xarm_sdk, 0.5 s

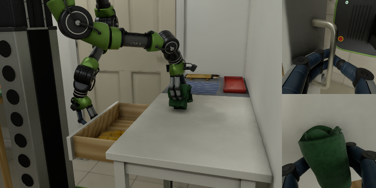R 483 160 863, 10 -2 -99, -21 -98 0, 24, tips 0 -20 145, 12 19 146, -12 24 146. L 99 71 722, 34 0 -94, -94 -1 -34, 0, tips 0 7 144, 12 1 145, -12 1 144. Base. Camera 659 -854 1154, -31 91 -27, 95 32 -4
right.set_servo_cartesian([483.0, 160.1, 862.9, -180.0, -6.1, -11.9])
right.set_gripper_position(164)
right.move_thumb(0.0, -19.7, 144.9)
right.move_index(11.5, 19.2, 146.4)
right.move_middle(-11.5, 24.4, 146.4)
left.set_servo_cartesian([98.7, 71.4, 722.3, -160.2, -0.4, -89.6])
left.set_gripper_position(0)
left.move_thumb(0.0, 7.4, 143.6)
left.move_index(11.5, 0.9, 144.9)
left.move_middle(-11.5, 1.1, 144.1)
base.move(0.0, 0.0, 0.0)

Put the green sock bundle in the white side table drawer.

right.set_servo_cartesian([474.8, 159.6, 886.2, -180.1, -6.0, -12.0])
right.set_gripper_position(154)
right.move_thumb(0.0, -19.0, 144.6)
right.move_index(11.5, 17.4, 145.8)
right.move_middle(-11.5, 23.8, 146.0)
left.set_servo_cartesian([97.5, 71.0, 726.7, -160.3, -0.4, -89.6])
left.move_thumb(0.0, -13.3, 131.8)
left.move_index(11.5, 15.8, 136.5)
left.move_middle(-11.5, 19.0, 132.3)
base.move(-0.1, -0.1, 0.0)
